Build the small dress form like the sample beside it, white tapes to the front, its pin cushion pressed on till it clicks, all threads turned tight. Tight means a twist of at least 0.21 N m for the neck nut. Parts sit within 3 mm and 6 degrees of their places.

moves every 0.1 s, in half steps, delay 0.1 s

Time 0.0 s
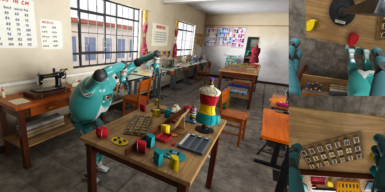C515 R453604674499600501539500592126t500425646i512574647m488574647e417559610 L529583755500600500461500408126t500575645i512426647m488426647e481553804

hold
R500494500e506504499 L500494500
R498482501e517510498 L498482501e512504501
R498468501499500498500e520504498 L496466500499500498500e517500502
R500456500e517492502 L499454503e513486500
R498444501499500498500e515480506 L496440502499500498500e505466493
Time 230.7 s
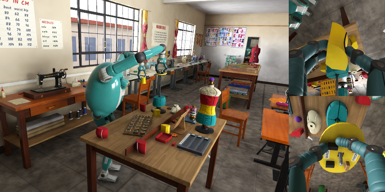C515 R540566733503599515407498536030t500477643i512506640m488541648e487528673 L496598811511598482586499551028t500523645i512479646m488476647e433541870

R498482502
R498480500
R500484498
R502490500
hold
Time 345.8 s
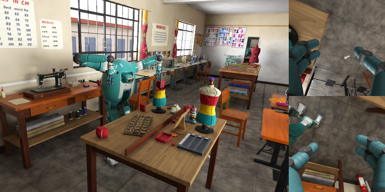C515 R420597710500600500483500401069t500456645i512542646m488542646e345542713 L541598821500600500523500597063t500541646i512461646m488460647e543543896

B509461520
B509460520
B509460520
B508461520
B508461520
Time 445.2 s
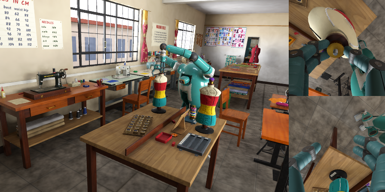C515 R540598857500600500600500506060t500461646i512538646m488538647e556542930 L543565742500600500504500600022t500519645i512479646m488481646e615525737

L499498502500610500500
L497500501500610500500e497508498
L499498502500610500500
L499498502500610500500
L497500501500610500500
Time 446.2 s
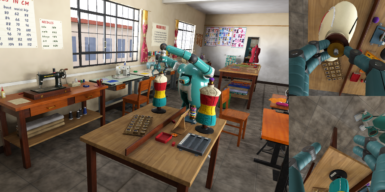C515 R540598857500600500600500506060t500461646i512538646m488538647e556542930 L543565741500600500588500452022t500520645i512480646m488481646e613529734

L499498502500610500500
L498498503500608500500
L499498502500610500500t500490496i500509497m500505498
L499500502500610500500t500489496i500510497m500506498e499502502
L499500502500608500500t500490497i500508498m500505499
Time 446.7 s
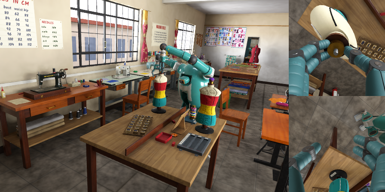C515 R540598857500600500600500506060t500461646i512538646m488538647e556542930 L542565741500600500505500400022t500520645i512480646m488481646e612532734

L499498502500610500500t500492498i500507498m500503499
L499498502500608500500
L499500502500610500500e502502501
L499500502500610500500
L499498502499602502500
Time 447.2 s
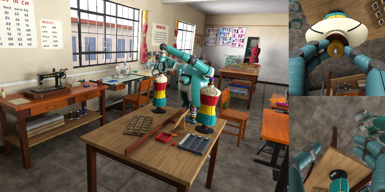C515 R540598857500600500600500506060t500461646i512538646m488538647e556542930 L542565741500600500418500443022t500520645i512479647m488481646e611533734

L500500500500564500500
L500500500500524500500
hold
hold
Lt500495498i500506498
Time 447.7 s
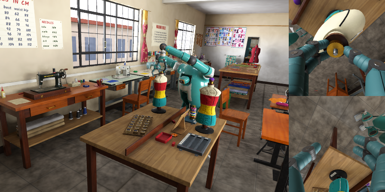C515 R540598857500600500600500506060t500461646i512538646m488538647e556542930 L542565741500600500401500488022t500519645i512479647m488481646e611534734

Lt500498500i500502500m500501500
Lt500501500i500499500m500499500
Lt500502500i500498500m500498500
Lt500503500i500497500m500496500
Lt500504500i500496500m500495500
Lt500505500i500495500
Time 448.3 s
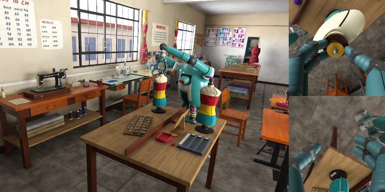C515 R540598857500600500600500506060t500461646i512538646m488538647e556542930 L542565741500600500401500488027t500522646i512477647m488478647e611534734

Li500495500
hold
Li500499500
L500498500500492500500
L501498498500456500500i500502500
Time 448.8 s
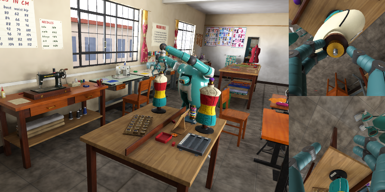C515 R540598857500600500600500506060t500461646i512538646m488538647e556542930 L542565741500600500401500488036t500527646i512472647m488474647e611534734

L501496498502416501500
L501496498502394501500i500502500e504490501
L501498498501392498500
L501500498501392498500
L500504500501390498500
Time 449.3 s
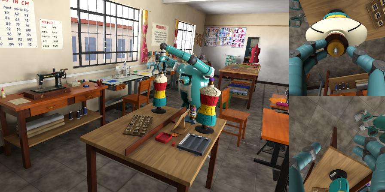C515 R540598857500600500600500506060t500461646i512538646m488538647e556542930 L542564741500600500434500425036t500527646i512474647m488474647e612532735

L500500500500392500500e507490497
L502498501500392500500
L504500501500390500500
L503498499500390500500
L503502499501392498500e505490503
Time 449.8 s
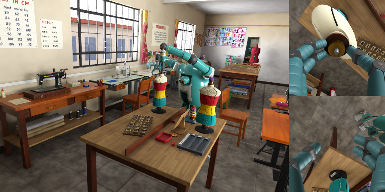C515 R540598857500600500600500506060t500461646i512538646m488538647e556543930 L542564741500600500529500404035t500527646i512474647m488474647e613531734

L502502501501392498500
L501498503500392500500
L499502502500392500500
L499500502500390500500e505490503
L500500500500392500500
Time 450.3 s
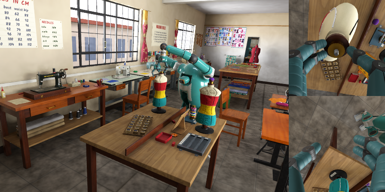C515 R540598857500600500600500506060t500461646i512538646m488538647e556542930 L543564741500600500597500474035t500527646i512474647m488474647e613529735

L502500501500392500500
L501500503502390501500e503490502
L499500502502392501500
L499498502501390498500
L497502501501392498500e501490510
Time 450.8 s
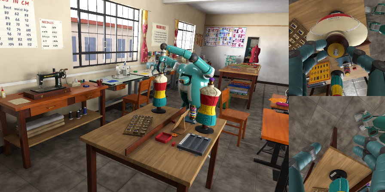C515 R540598857500600500600500506060t500461646i512538646m488538647e556542930 L543564741499600500573500568035t500527646i512474647m488474647e615526735

L497500501500392500500
L500500500500392500500
L500498500500392500500
L498500499500392500500e501490510
L497500501501392498500
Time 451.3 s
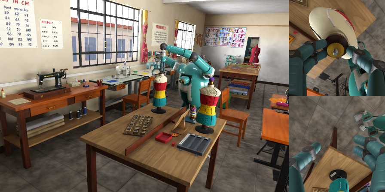C515 R540598857500600500600500506060t500461646i512538646m488538647e556542930 L542564742500600500481500598035t500527646i512474647m488474647e615524737

L497500501500392500500
L498504499500398500500t500495500i500505500m500504500e503490507
L501500498500438500500t500488500i500512500m500512500
L501498498500476500500t500496499i500503499m500503499
Lt500497500i500501500m500502500
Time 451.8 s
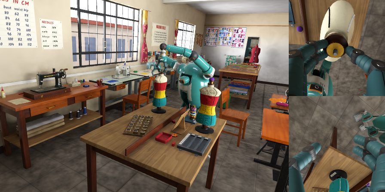C515 R540598857500600500600500506060t500461646i512538646m488538647e556542930 L542564741500600500412500548027t500522646i512478647m488478647e615522740

Lt500495498i500504499m500503499
Lt500490497i500508498m500507498
L500500500500508500500t500487495i500511497m500511497
L500500500500546500500m500510497
L502500501500586500500
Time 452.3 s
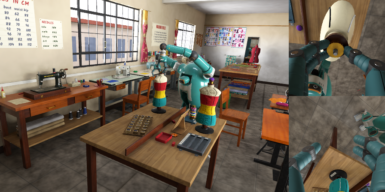C515 R540598857500600500600500506060t500461646i512538646m488538647e556542930 L542565741500600500415500552023t500520645i512480647m488480647e615522740

L502500501500604500500
L502500501500608500500e500506493
L500498500500610500500
L500498500502608501500
L500498500502608501500e502506494
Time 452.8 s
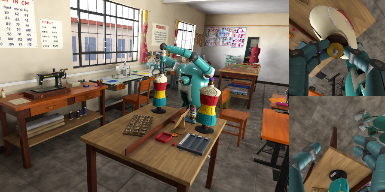C515 R540598857500600500600500506060t500461646i512538646m488538647e555542930 L542565742500600500495500600023t500520645i512480647m488480647e614525738

L501500498499610502500
L500498500499610502500
L498498499500610500500
L498500499500608500500e496506499
L500500500500610500500
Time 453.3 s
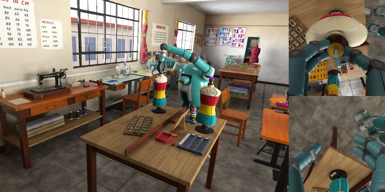C515 R540598857500600500600500506060t500461646i512538646m488538647e556542930 L543565741500600500582500557023t500520645i512480647m488481646e614527735

L500498500500608500500
L498498499500608500500
L498498499500610500500e500504500
L497498501502610501500
L497498501500610500500
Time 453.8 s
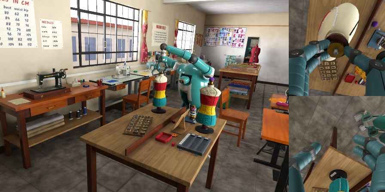C515 R540598857500600500600500506060t500461646i512538646m488538647e556542930 L543565741500600500592500461023t500520645i512480647m488481646e613529734

L497498501499610502500
L499498502499608502500e498502499
L499498502500610500500
L497498501500610500500
L497498501500608500500
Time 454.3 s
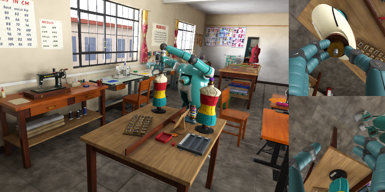C515 R540598857500600500600500506060t500461646i512538646m488538647e556542930 L542565741500600500514500401023t500520645i512480647m488481647e613531734

L499498502499608502500e497500501
L499498502499608502500
L499498502500608500500
L499498502500610500500
L499498502500610500500e501500503
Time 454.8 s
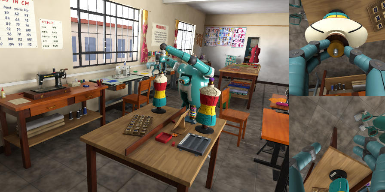C515 R540598857500600500600500506060t500461646i512538646m488538647e556542930 L542565741500600501424500435023t500520645i512480647m488481647e612533734

L499498502499602502500
L499498502499564502500
L500498500500524500500
hold
hold
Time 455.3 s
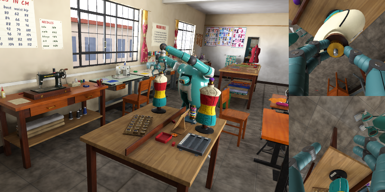C515 R540598857500600500600500506060t500461646i512538646m488538647e556542930 L542565741500600500401500489023t500520645i512480647m488481647e611534734

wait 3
L500496500
hold
hold
Lt500494498i500505498m500504498
Lt500501500i500501500m500501500
Lt500502500i500499500m500499500
Lt500503500i500497500m500498500
Lt500503500i500496500m500496500
Lt500504500i500495500m500495500
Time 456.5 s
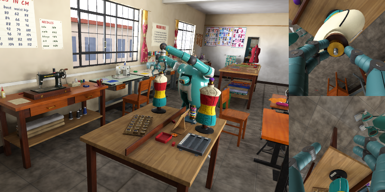C515 R540598857500600500600500506060t500461646i512538646m488538647e556542930 L542564741500600500401500489027t500523646i512478647m488479647e611533734

hold
hold
hold
hold
L500498500500476500500
L500496500500432500500
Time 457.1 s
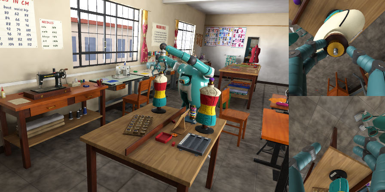C515 R540598857500600500600500506060t500461646i512538646m488538647e556542930 L542564741500600500401500489036t500527646i512473647m488474647e611533734

L500496500500402500500
L500498500500392500500e503490502
L501500498500392500500
L501500498500392500500
L501502498500390500500
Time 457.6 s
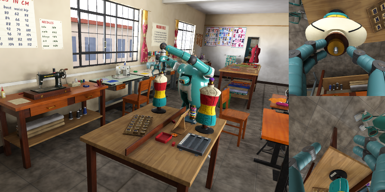C515 R540598857500600500600500506060t500461646i512538646m488538647e556542930 L542564741500600500441500419036t500527646i512473647m488474647e612532735

L503500499500392500500e504492501
L503500499500392500500
L502498501502390501500
L502502501503392499500e503492499
L500500500501392498500
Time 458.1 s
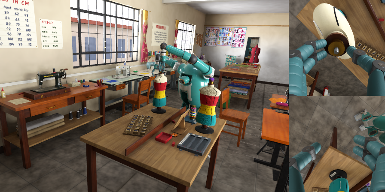C515 R540598857500600500600500506060t500461646i512538646m488538647e556542930 L542564741499600500538500407036t500527646i512473647m488474647e613531734

L502498501500390500500
L501498503500390500500
L502500501500390500500e505488503
L501502503500392500500
L499500502502390501500
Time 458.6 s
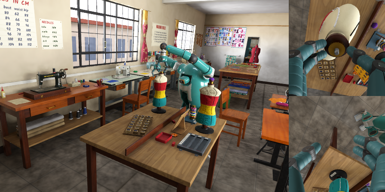C515 R540598857500600500600500506060t500461646i512538646m488538647e556542930 L543564741500600500599500483036t500527646i512473647m488474647e613529735

L499498502502390501500
L500498500500390500500e504488508
L499500502500392500500
L499500502500392500500
L499504502500392500500
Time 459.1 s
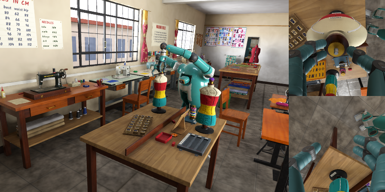C515 R540598857500600500600500506060t500461646i512538646m488538647e556542930 L542563742499600500566501575036t500527646i512473647m488474647e614526736

L497500501500392500500e503488509
L498498499502390501500
L500498500502390501500
L500500500500392500500
L498502499500390500500e501488510
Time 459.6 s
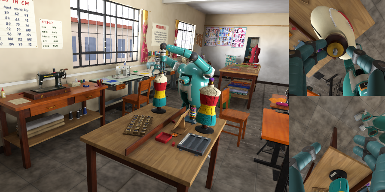C515 R540598857500600500600500506060t500461646i512538646m488538647e556542930 L542564742499600500471500596036t500527646i512473647m488474647e615524738

L498500499500392500500
L498498499500416500500t500491500i500510500m500509500
L500500500500458500500t500498499i500503499m500502499
Lt500494498i500506498m500505498
Lt500495500i500502500m500501500
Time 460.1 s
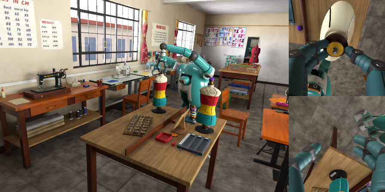C515 R540598857500600500600500506060t500461646i512538646m488538647e556542930 L542564741500600500411500546027t500522646i512478647m488477647e615522739

Lt500497500i500500501m500499500
Lt500501500i500501500m500501500
Lt500497498i500505498m500505498
Lt500492497i500509497m500509498
L500500500500524500500t500494498i500506498m500506499
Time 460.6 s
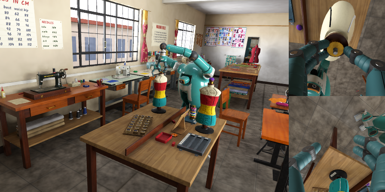C515 R540598857500600500600500506060t500461646i512538646m488538647e556542930 L542564741500600500411500546024t500520645i512479647m488478646e615522739

L499500502500568500500t500493498i500506498
L499500502500598500500e499508494
L500500500500606500500m500506498
L502500501500608500500t500492498i500507498m500507498
L500500500500610500500t500491497i500508498m500508498e499506494
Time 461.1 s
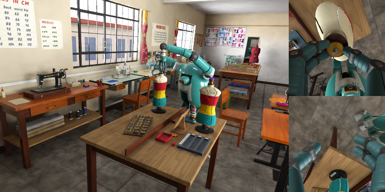C515 R540598857500600500600500506060t500461646i512538646m488538647e556542930 L542564742500600500465500594023t500519644i512480646m488479646e614524738

L500500500500610500500
L500500500499608502500t500490497i500509498m500509498
L500500500500610500500m500509497e498508496
L500500500500610500500
L500500500500608500500
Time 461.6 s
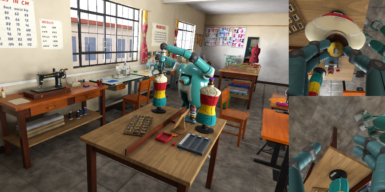C515 R540598857500600500600500506060t500461646i512538646m488538647e556542930 L543564742500600500561500579022t500520645i512481646m488479646e614526736

L500502500500608500500e498506496
L498500499497610501500
L498500499499610502500
L498500499500610500500
L498500499500608500500e497506501
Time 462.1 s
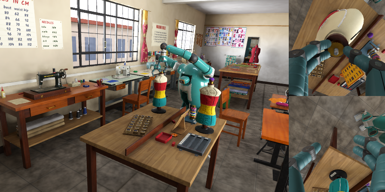C515 R540598857500600500600500506060t500461646i512538646m488538647e556542930 L543564741499600500599501490022t500520645i512482646m488480646e614528735

L498502499500610500500
L497500498499608502500t500488495i500506498m500507498
L497504498498610499500
L496504499498610499500t500493498i500502500m500502500e496504502
L496504499500608500500t500495499i500502500
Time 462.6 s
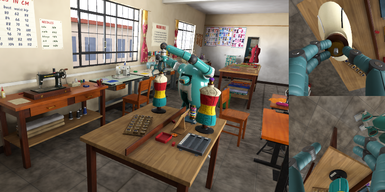C515 R540598857500600500600500506060t500461646i512538646m488538647e556542930 L543564741500600500543500410020t500519645i512482646m488481646e613531734

L496504499500610500500
L494504501500610500500
L494504501500610500500e497504501
L496504502499608502500
L495504504499608502500
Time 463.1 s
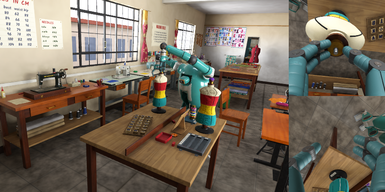C515 R540598857500600500600500506060t500461646i512538646m488538647e556542930 L542564741500600500446500416021t500519645i512481647m488480646e612532735

L495504504500610500500
L497504505498610499500e498504503
L498504503498584499500
L498504503500542500500
Li500504498
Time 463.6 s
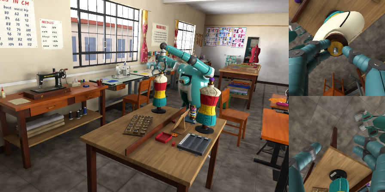C515 R540598857500600500600500506060t500461646i512538646m488538647e556542930 L542563741500600500401500487020t500518645i512481647m488480646e611533735

hold
Lt500496499
L500500500500500500500i500504499
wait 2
Li500504499m500504499
L500500500500500500500
hold
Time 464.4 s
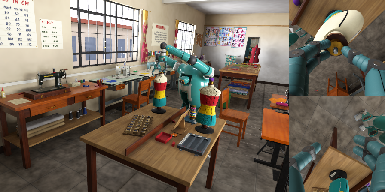C515 R540598857500600500600500506060t500461646i512538646m488538647e556542930 L542563741499600500401499490019t500517645i512482646m488481646e611533734

Li500504499m500504499
Lt500498499
Lt500498499i500504499
Rt500491500i500508501m500508500 Lt500499500i500502500m500502500
Rt500483500i500517501m500516500 Lt500505501i500497500m500497500
Rt500477500i500524500m500524500 Lt500511502i500492501m500492501
Rt500473500i500526500m500527500 Lt500513502i500490501m500491501
